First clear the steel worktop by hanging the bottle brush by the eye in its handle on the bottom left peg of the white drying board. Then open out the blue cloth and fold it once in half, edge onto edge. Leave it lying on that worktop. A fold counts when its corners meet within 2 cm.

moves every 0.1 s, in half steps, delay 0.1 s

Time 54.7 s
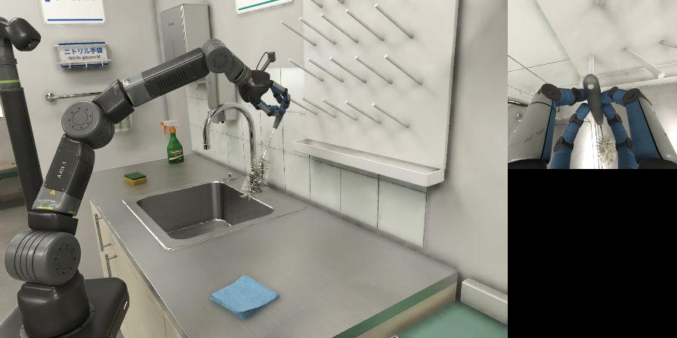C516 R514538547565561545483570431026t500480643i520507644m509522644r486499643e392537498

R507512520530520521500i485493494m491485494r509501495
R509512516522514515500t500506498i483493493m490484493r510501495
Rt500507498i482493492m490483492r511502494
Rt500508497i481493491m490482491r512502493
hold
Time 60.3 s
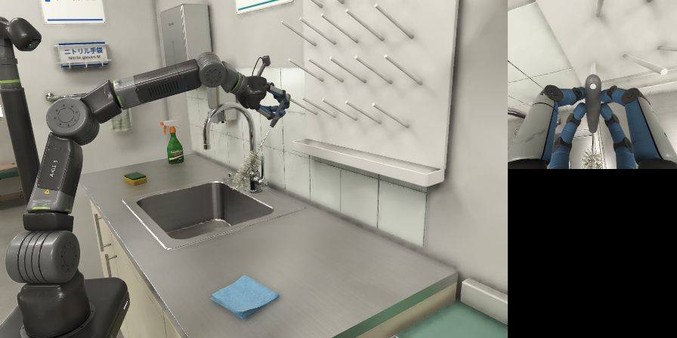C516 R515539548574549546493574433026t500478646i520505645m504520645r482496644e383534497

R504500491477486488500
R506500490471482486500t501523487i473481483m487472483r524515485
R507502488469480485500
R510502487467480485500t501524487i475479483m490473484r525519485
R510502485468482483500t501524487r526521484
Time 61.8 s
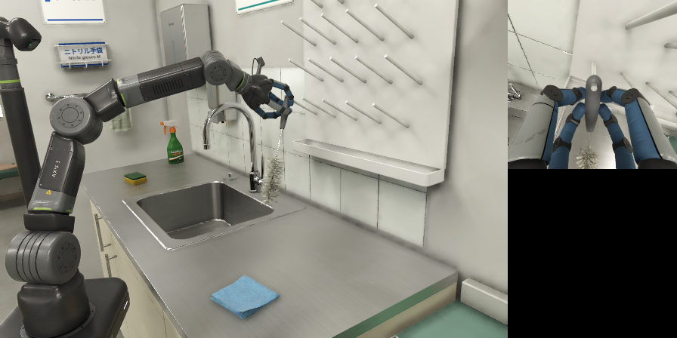C516 R518539545574551545529536411026t500479646i519505644m502520645r481495644e387533494

hold
R503500499504502501500t501524486m486472482
R503504503509506506500
R506506507513510510500
R507508509517512511500
R510510513519512512500t501524486i475479484m484472482
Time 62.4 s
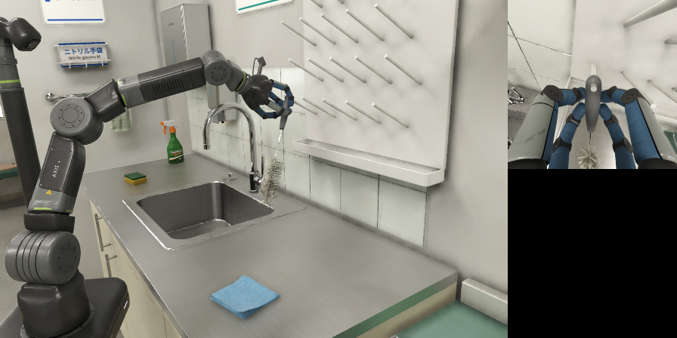C516 R518539545573551545524542413026t500479646i519505644m503521645r481496644e387534495

R502500501496498499500
Rt500522488i473495483m496470482r526503484
R503500499
hold
Ri473492484r524506485
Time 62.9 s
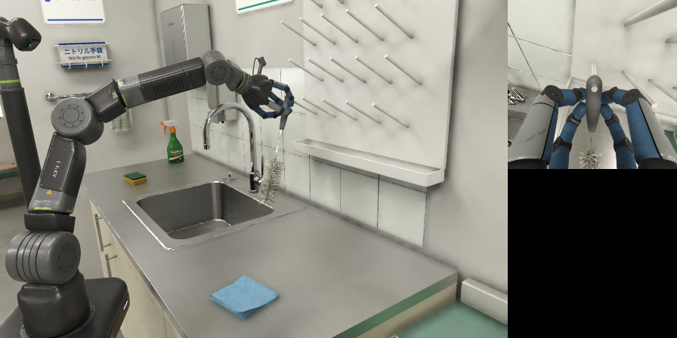C516 R518540545573551545525540412024t500480645i519508644m506520645r484494643e387534495

hold
R503500499504502501500i474490485m493472483r523508486
R502502501514510508500
R501502503523516513500
R500502506529522518500
R501504509533522520500i473489484m490472483r523508486
R499504513532522522500
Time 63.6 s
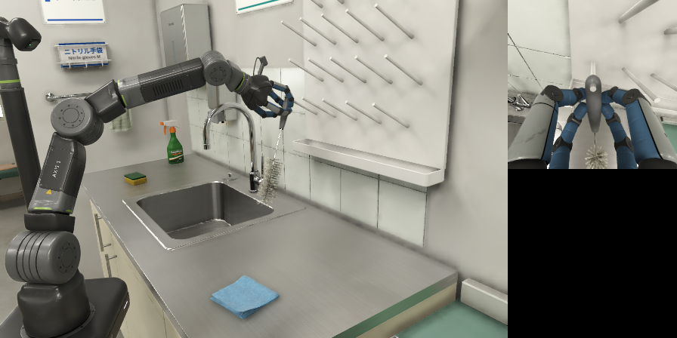C516 R517540546573551545515552416024t500480645i520507644m509519644r485497643e387535496

R501502509532522522500t500522488i472489483m487474485
R499498508532522522500
R497498507533522520500i473488484m487475485r523510486
R499498508533522520500e500502504
R500498506533522520500i473487483m486475484r523510485
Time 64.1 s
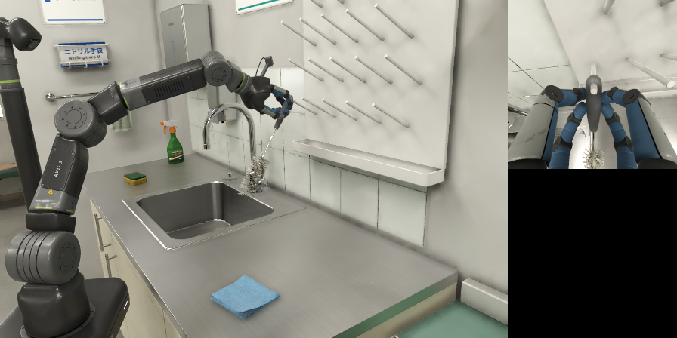C516 R517540549573551546494571430022t500480646i519507644m508518644r484495643e387536499

R500498506532522522500
R500496506529520518500
R501498503521514513500i473486483m485475485r523511485
R501498498510508506500
R501500496
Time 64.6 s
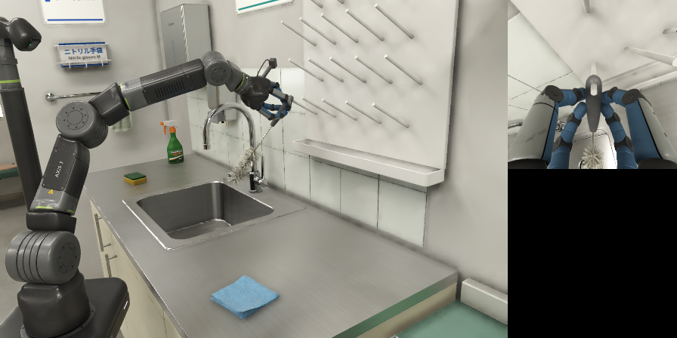C516 R517540551572551547477582447022t500480646i519507644m508518644r484495643e387537500

Rt501522487i473484483m484475485
hold
R502500494498500499500t501522487m483475485r523512485
R503502493488494493500
R506504490477486488500t501522488i473483483m482475485
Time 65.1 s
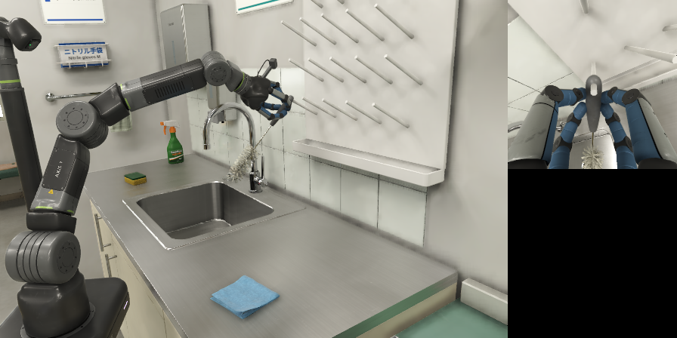C516 R516540551572551547477582447023t500480645i519507644m508518644r484495643e387537500

R509504488470482484500
R509504488468480483500
R507502488469480481500t501522487i473481483r524514484
R507502488469480481500
R507502488469482481500
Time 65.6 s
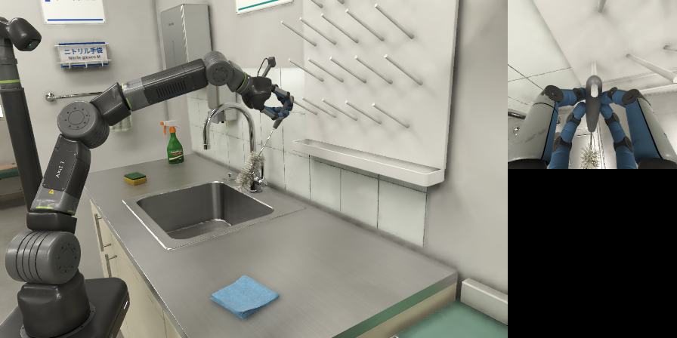C516 R518541550572552546495570428023t500480646i519507644m507518644r483495644e389537499

R509502488471484482500
R506500491481488488500t501522487i474479482m482475484r525515483
hold
hold
Rt501522487m481475484r525516483
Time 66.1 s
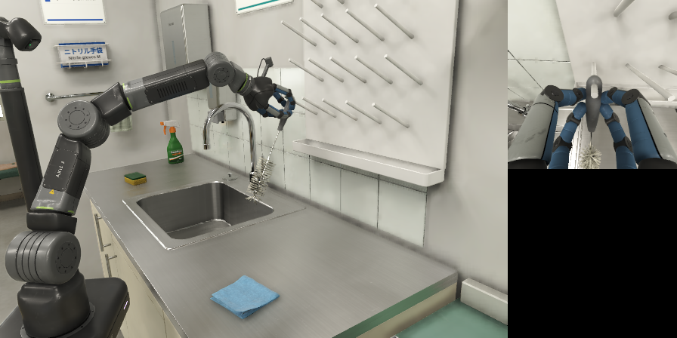C516 R519541548573552545509558419023t500480645i519507644m507518644r483495643e389537498

R501500496500502500500t501522487i474478482
Rt501515492i480488489m487483491r518511490
R501498498t500504498i495497498m497496498r504503498
R499498497502500501500t500499500i501500500m500501500r499500500
Rt500499500i501499500m500501500
Rt500499500i502499500m499502500r499501500
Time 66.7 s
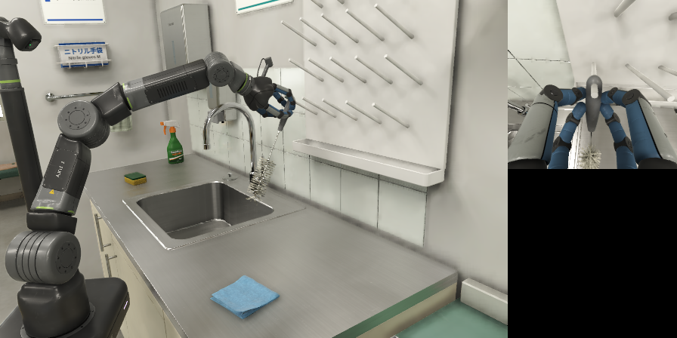C516 R519541548573552545509558419027t500477646i520508644m508520645r481494644e389537498

Rt500499500i502499500m499502500r498501500
Rt500493500i508497501m497508501r491503501
Rt500487499i515494501m495515501r483504501
Rt500488500i512495502m495513502r485505502
Rt500494500i508496501m496508501r491503501
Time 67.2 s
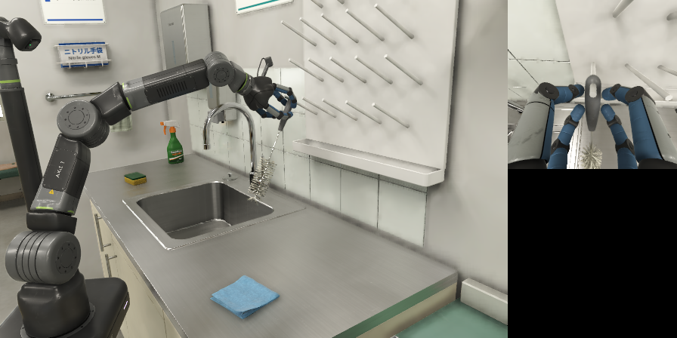C516 R519541548573552545509558419048t500467646i531504645m504530646r470497645e389536498

Rr497502501
Re500506511
Ri501499500m499501500e500516526
Re500526537
Re503530542
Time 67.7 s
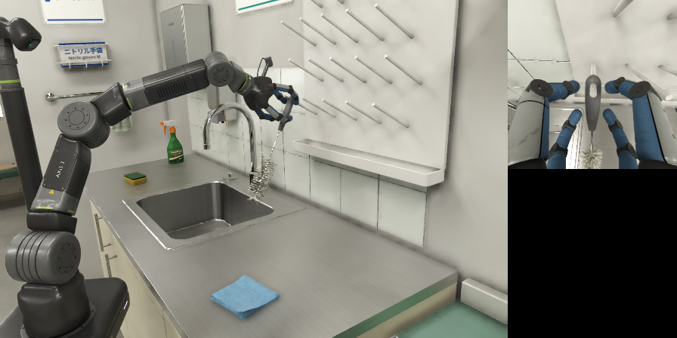C516 R519541548573552545509558419056t500463646i536501646m500536647r464500646e389539501

Re504534543
Re508536544
Re511540543
R495496496e506532535
R481488488
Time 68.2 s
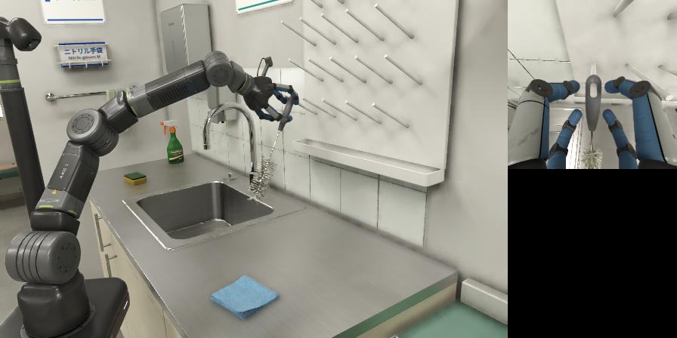C516 R519541548573552545509558419057t500463646i536500646m500536647r464500646e390546510

R462474476
R439460465
R424450454
R412446450
R419450450
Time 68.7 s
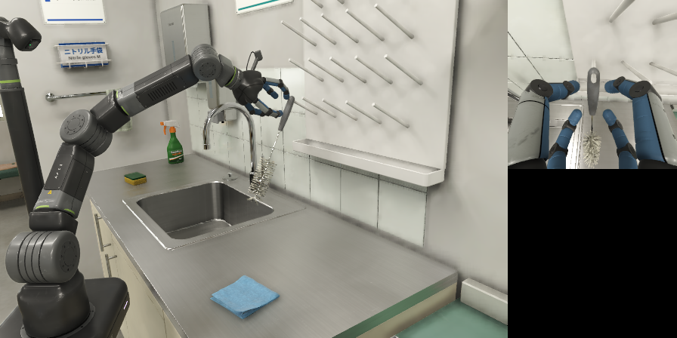C516 R508534542573552545509558419057t500463646i536500646m500536647r464500646e379542509

R435458459
R455472471
R476484486
R491494494
hold
